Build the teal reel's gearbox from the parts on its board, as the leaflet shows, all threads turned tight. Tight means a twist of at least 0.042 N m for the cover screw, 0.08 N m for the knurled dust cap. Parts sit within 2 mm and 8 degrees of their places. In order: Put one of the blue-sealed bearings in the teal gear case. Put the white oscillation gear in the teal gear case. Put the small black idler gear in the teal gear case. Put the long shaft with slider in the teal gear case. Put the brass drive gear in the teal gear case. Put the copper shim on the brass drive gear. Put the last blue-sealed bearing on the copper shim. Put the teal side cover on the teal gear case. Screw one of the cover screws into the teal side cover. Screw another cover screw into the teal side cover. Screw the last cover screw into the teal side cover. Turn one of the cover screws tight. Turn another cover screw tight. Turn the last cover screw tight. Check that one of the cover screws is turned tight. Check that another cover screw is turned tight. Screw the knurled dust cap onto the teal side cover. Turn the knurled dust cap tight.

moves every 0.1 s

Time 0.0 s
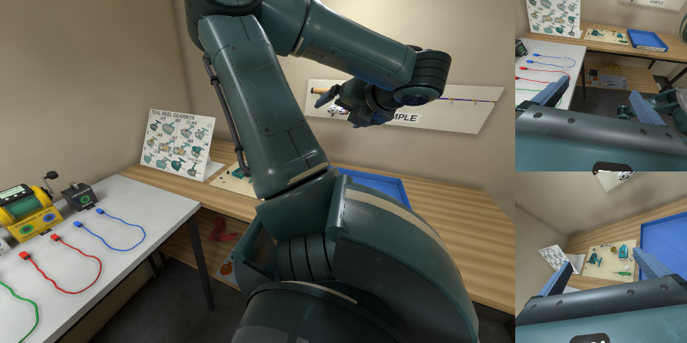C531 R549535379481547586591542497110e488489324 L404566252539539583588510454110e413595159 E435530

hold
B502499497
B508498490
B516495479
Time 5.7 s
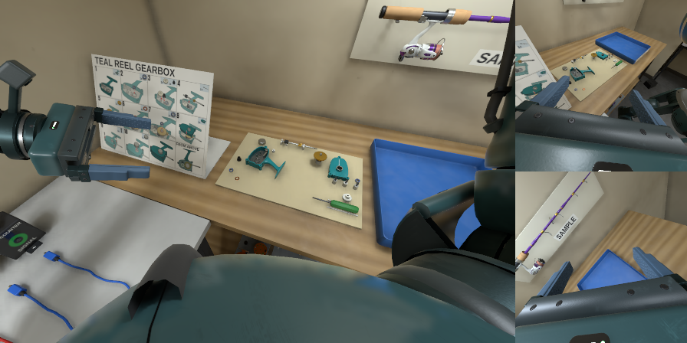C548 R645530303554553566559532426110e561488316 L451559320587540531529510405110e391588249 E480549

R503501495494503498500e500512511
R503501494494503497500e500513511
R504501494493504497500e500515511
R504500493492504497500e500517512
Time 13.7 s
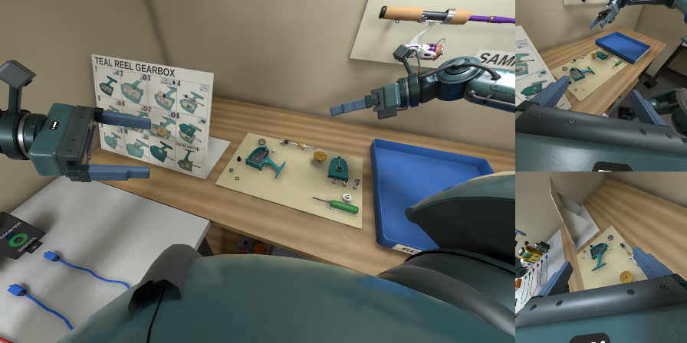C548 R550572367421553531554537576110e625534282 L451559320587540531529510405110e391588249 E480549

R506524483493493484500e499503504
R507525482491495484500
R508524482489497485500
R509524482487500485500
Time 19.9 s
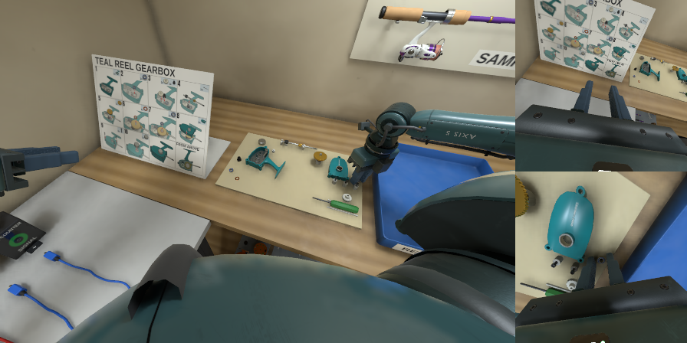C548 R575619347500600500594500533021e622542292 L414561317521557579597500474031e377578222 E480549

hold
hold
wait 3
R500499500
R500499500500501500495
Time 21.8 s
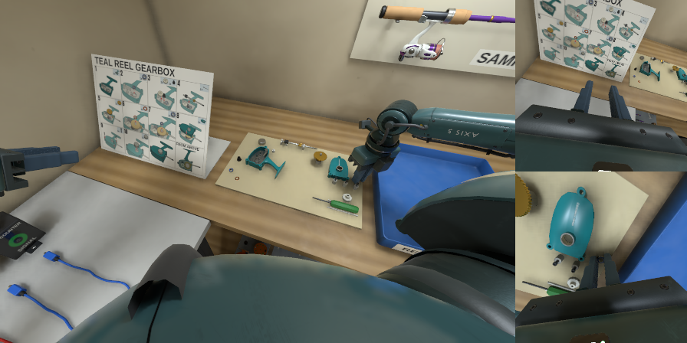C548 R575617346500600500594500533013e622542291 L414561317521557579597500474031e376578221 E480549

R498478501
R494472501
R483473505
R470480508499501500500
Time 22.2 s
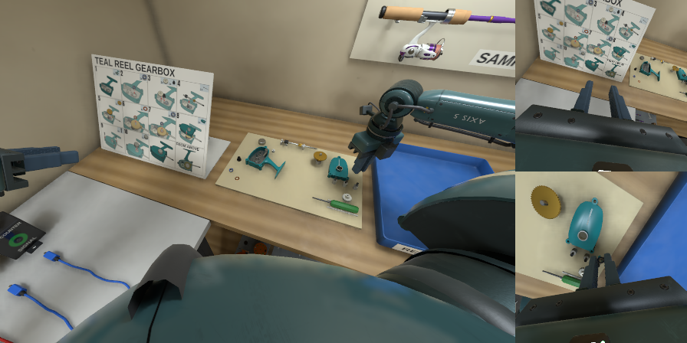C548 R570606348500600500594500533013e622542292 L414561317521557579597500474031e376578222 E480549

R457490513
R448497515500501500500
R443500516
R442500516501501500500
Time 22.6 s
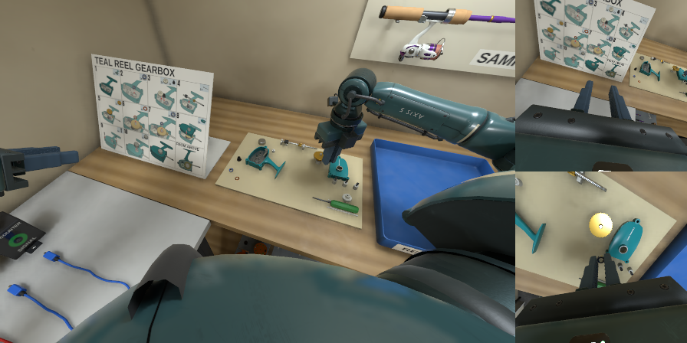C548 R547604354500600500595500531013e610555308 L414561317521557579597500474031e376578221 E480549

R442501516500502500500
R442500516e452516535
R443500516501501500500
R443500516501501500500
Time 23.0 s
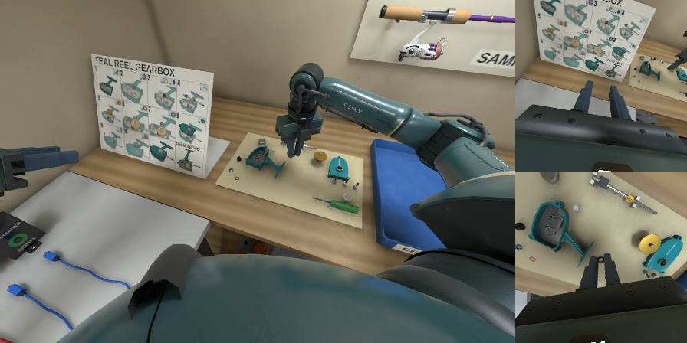C548 R523605361500600500596500529013e589563323 L414561317521557579597500474031e376578222 E480549

R443501516
R447503515501501500500
R456508513501501500500
R468513509
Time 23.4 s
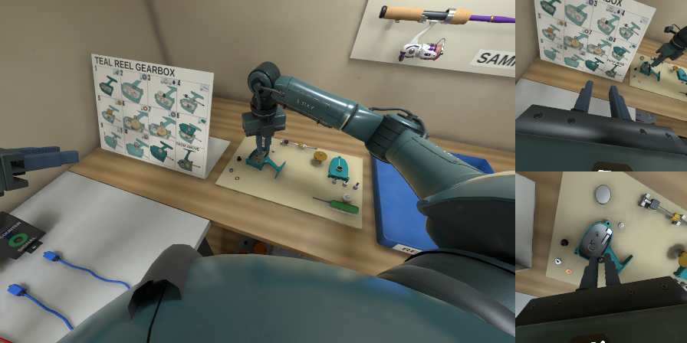C548 R502607367501600500596499528013e568565331 L414561317521557579597500474031e376578222 E480549

R483514505
R494512502
R499508501
hold
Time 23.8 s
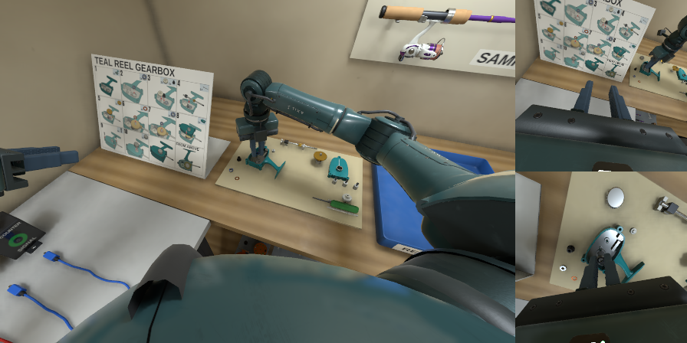C548 R499611367501600500596499528013e563566331 L414561317521557579597500474031e376578222 E480549

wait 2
R501501500
R501503499
R500505499
R500506499
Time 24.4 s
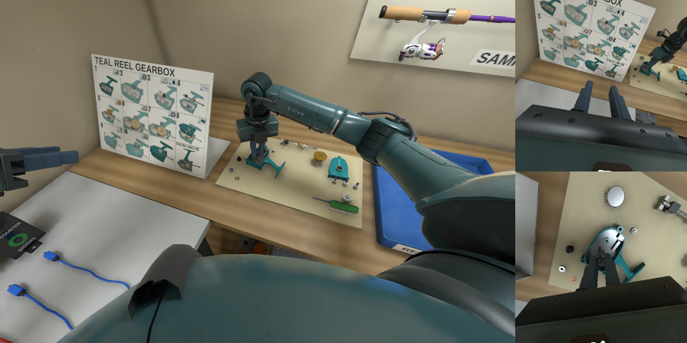C548 R499612367500600500596500528013e564567331 L414561317521557579597500474031e376578222 E480549

R500506500
R500506500
R500505500
R500504500500500501500
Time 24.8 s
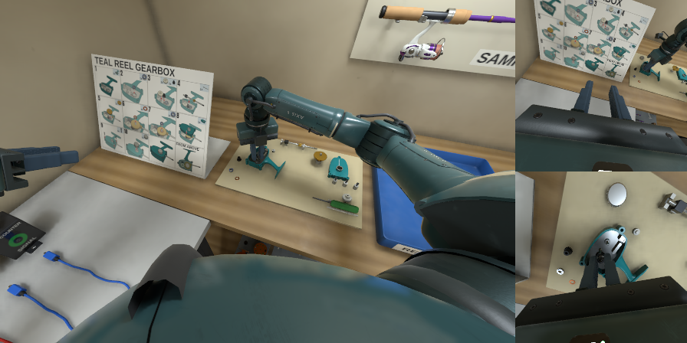C548 R499615367500600500596500528013e564568331 L414561317521557579597500474031e376578222 E480549

R500504500
R500504500
R500505500
R500505500
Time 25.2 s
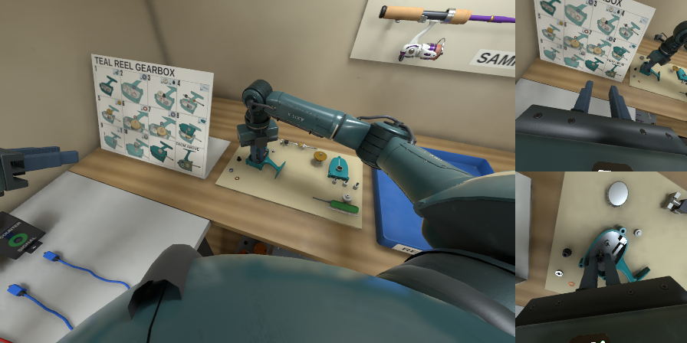C548 R499617367500600500596501528013e564569330 L414561317521557579597500474031e376578222 E480549

R500504500
R500504500
R500500500
hold
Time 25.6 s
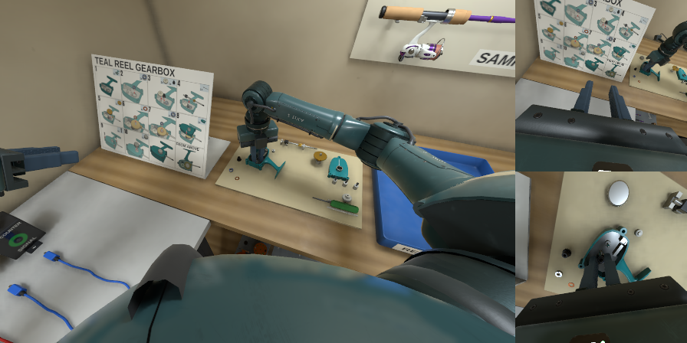C548 R499617367500600500596500528013e564569330 L414562317521557579597500474031e376578222 E480549

hold
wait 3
R500500500500500500510
R500500500500500500505
hold
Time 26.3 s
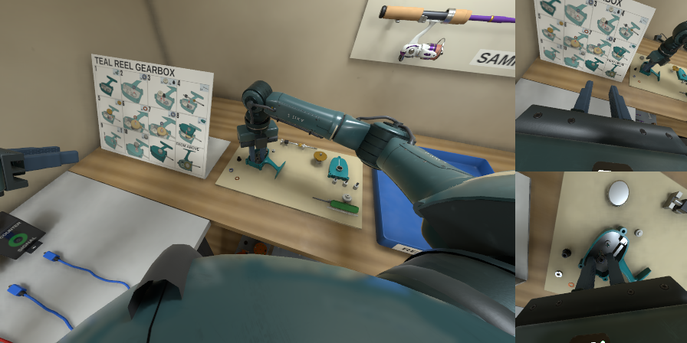C548 R499617367500600500596500528018e564569330 L414561317521557579597500474031e376578222 E480549

hold
hold
R500497500
R499494501
R499495501
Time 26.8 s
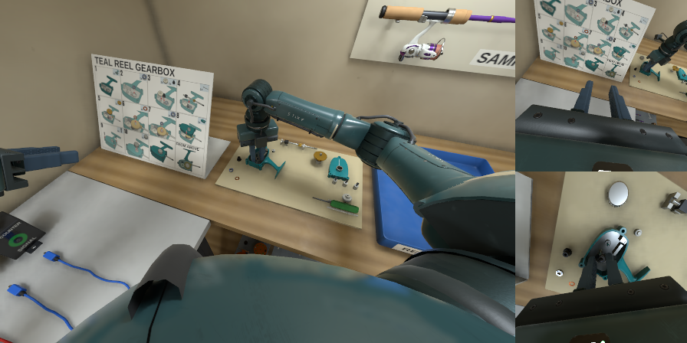C548 R499616367500600500596500528018e564568330 L414561317521557579597500474031e376578221 E480549

R500498500
R500499500500500500489
hold
R500500500
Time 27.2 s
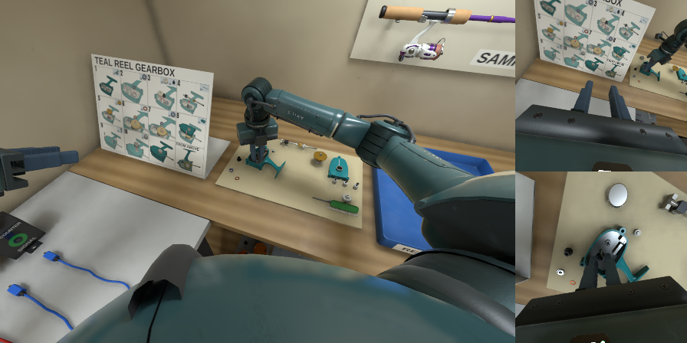C548 R499615367500600500596500528014e564568330 L414561317521557579597500474031e376578222 E480549

hold
hold
R500501500
R500502500
R500504500
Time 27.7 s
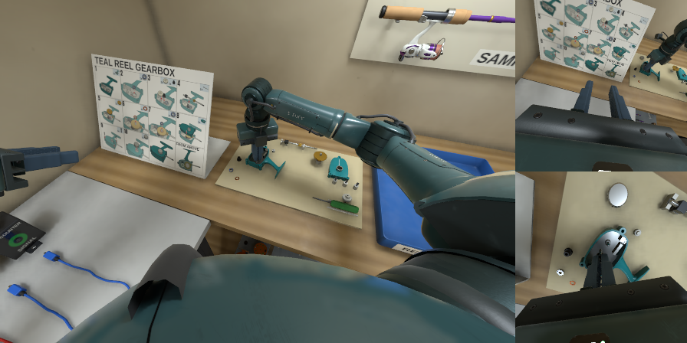C548 R499616367500600500596500528004e564568330 L414561317521557579597500474031e376578222 E480549

R500505500
R500506500
R501508499
R501510499
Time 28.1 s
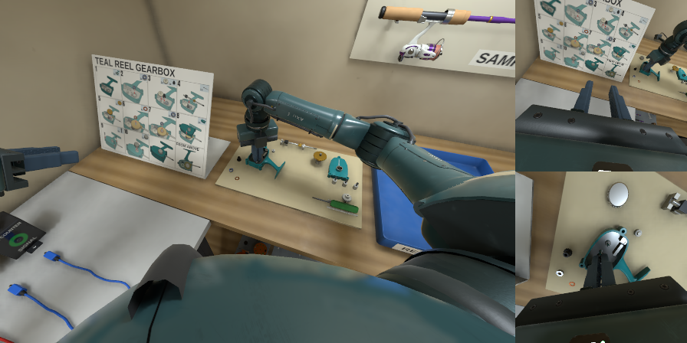C548 R498616368499600500596501528004e564569331 L414561317521557579597500474031e376578222 E480549

R501513499
R501515499
R502517498
hold
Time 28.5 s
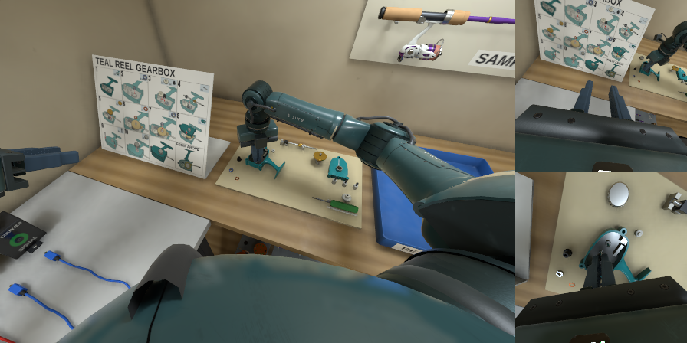C548 R498617368499600501596501528004e564569331 L414561317521557579597500474031e376578222 E480549

hold
R502510498
R502502498
R503487497
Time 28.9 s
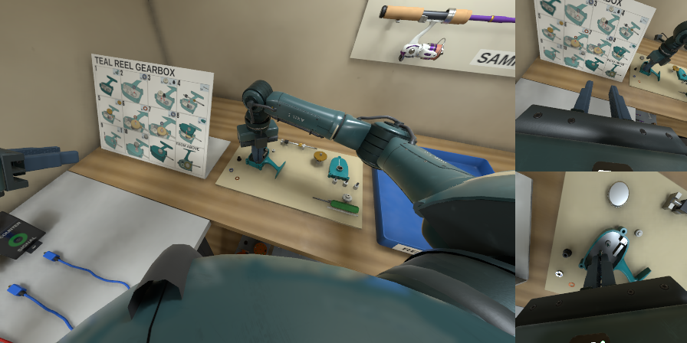C548 R499616367500600500596500528004e564569330 L414562317521557579597500474031e376578221 E480549

R505471496500499501504
R513467492502496504500
R525477486504492507504
R538489479507488511500
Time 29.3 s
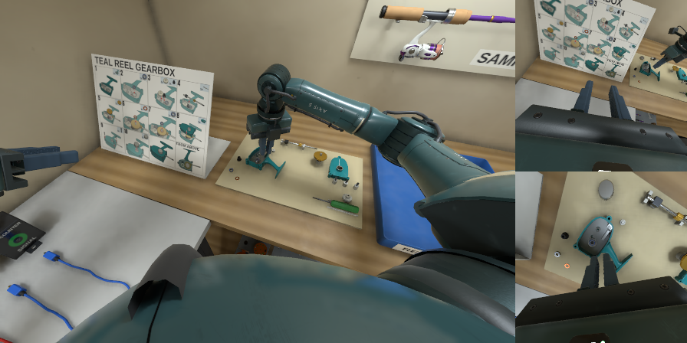C548 R507605363491600505593506536010e574565329 L414561317522557579597500474031e377578222 E480549

R547496473510485514500
R550499470511484514500
R550499471512484513505
R546499474511486511500
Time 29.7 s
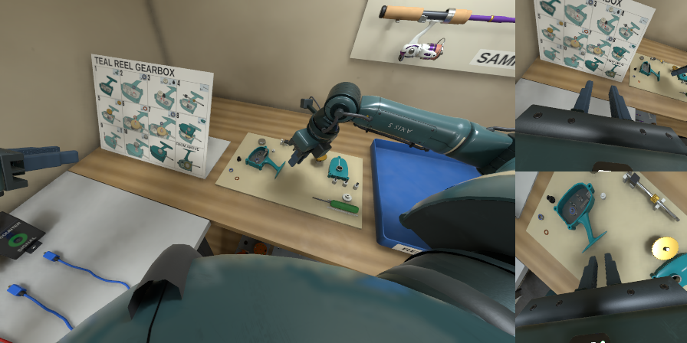C548 R528604350470594517580515558015e607559309 L414561317522557579597500474031e376578221 E480549

R542499475511487510500
R540499477511488509500
R538498478511489509500
R537498479511490509500
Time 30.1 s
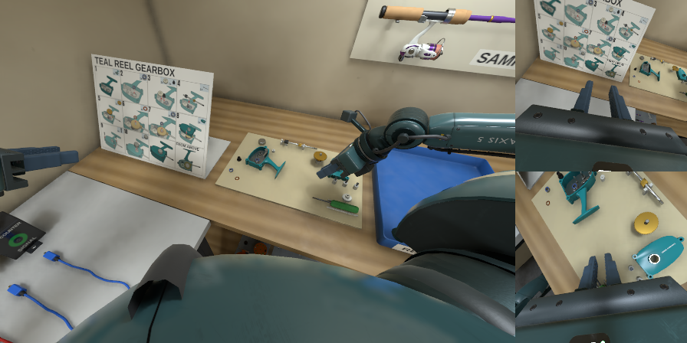C548 R544604340454585525566514574015e624533285 L414561317521557579597500474031e376578222 E480549

R536498482512491508505
R535498484512492506500e503475457
R533498484512493505500e506499451
R530500483511493506500
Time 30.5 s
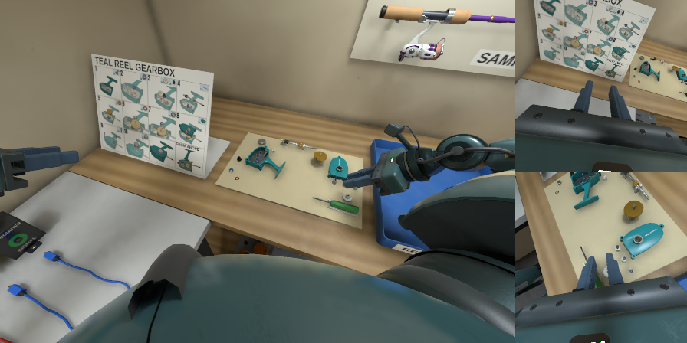C548 R559603333443575533557507582020e626520265 L414561317522557579597500474031e376578221 E480549

R529507483510493506500
R525514484509493505500
R515516489506495503500
R506514495503497501500
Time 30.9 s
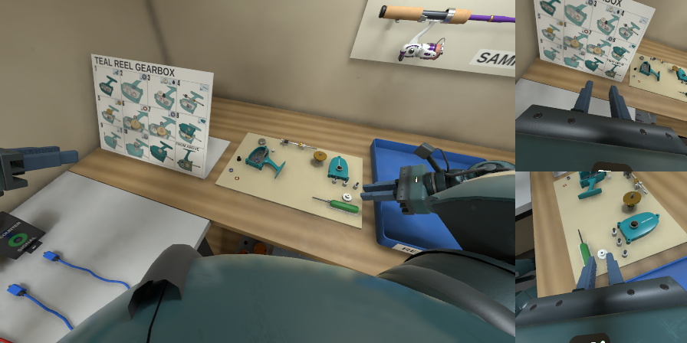C548 R568608327436567536550501587020e627529249 L414561317521557579597500474031e376578222 E480549

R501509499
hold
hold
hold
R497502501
